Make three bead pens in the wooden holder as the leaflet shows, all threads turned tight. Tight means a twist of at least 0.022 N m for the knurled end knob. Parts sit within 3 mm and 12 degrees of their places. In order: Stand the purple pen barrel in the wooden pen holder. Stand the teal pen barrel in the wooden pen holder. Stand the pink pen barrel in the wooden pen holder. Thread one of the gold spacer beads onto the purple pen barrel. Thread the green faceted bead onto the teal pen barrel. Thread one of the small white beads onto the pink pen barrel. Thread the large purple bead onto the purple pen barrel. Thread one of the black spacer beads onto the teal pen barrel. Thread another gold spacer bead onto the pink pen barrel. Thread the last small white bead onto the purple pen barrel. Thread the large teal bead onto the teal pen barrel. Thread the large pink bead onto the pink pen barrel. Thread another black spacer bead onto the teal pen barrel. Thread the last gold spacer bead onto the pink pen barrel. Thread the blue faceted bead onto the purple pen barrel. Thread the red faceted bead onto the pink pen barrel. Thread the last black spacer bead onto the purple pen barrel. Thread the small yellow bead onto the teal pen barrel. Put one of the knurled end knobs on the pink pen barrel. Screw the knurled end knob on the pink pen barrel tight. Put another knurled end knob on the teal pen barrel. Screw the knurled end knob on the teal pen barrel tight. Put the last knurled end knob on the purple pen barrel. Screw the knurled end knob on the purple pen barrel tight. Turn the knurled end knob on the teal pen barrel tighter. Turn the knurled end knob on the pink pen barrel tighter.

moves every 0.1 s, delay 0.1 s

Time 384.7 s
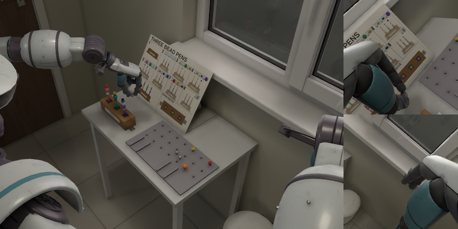C542 R591664379499600499564501577119t521486652i530630654m506630655e523628259 L461729543504600501404505471001t522458653i525431655m509444579e323669521

L457496537500502501500
L457499536499502500500
L456501536499502500500
L458501535e478494491
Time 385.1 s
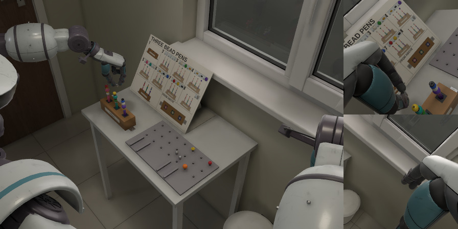C542 R591664379499600499564501577119t521486652i530630654m506630655e523628259 L444728558504600501403504474001t522458653i525431655m509444578e311667517

L466500529500501500500e483492493
L475500521e489496495
L487500510500501501500
hold
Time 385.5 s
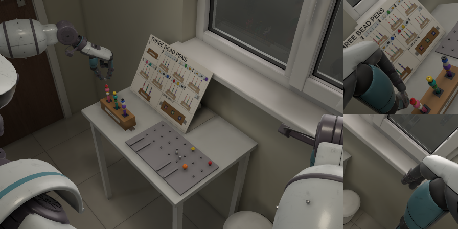C542 R591664379499600499564501577119t521486652i530630654m506630655e523628259 L431728569504600501403505476001t522458653i525431655m509444578e303665514

hold
L501500500
hold
L500502500
L501504499
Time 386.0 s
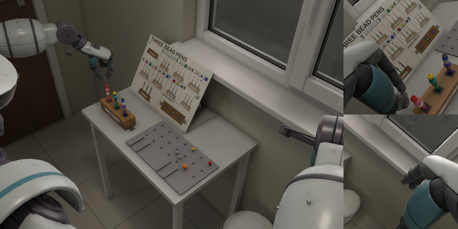C542 R591664379499600499564501577119t521486652i530630654m506630655e523628259 L431728569504600501403504476001t522458653i525431655m509444578e303665514

L501506499
L502506499501499500500
L501506499
L501505498
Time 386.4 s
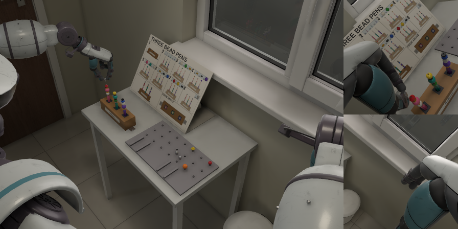C542 R591664379499600499564501577119t521486652i530630654m506630655e523628259 L431730569503600501403504476001t522458653i525431655m509444578e303666514

L501505499
L501505500
L500504500
L500503500
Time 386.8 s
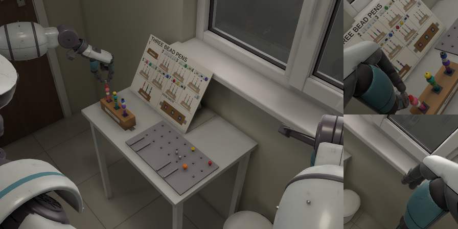C542 R591664379499600499564501577119t521486652i530630654m506630655e523628259 L431732569504600502403504475001t522458653i525431655m509444578e303666514

L500502500
L500502500
L500502500
L500502500
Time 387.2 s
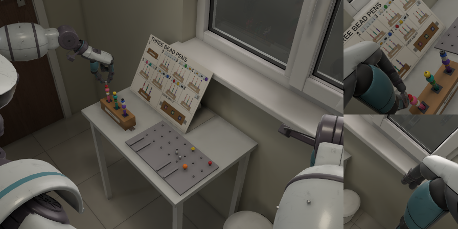C542 R591664379499600499564501577119t521486652i530630654m506630655e523628259 L431733569504600502403504475001t522458653i525431655m509444578e303667514

L500502500
Li501507498
L500502500
L500502500
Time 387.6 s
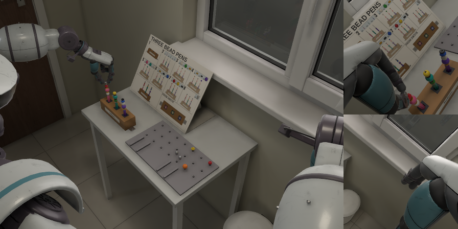C542 R591664379499600499564501577119t521486652i530630654m506630655e523628259 L431734569504600502403504475001t522458653i525430655m509444578e304667514

L500503500
L500500500
hold
hold
hold
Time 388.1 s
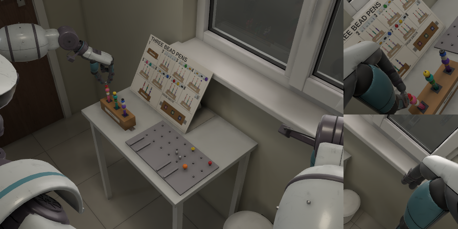C542 R591664379499600499564501577119t521486652i530630654m506630655e523628259 L431734569504600502403504475000t522458653i525430655m509444578e303667514

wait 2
Lt501494498i501505498m500500501
Lt500504500i501496500m500500503
Li500495500m500500504
Lt500504500
Li499498500m500500503
Lt501501500
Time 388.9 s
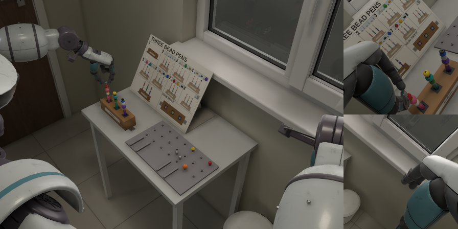C542 R591664379499600499564501577119t521486652i530630654m506630655e523628259 L431734569504600502403504475005t522461653i525426655m509444582e304667514

Lt501500500i499501500m500500502
Lt502496499i500505499
Lt502490498i501510498m500500502
Lt502486497i502513497
Lt498488498i501512498
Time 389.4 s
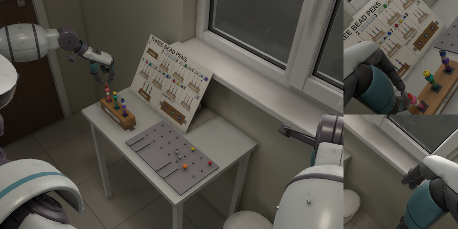C542 R591664379499600499564501577119t521486652i530630654m506630655e523628259 L431734569504600502403504475002t523459652i525429654m509444585e304667514

Lt498489498i502512497
Lt498489497i503512496
Lt498488497i504512496
Lt498487497i504512496m500500501
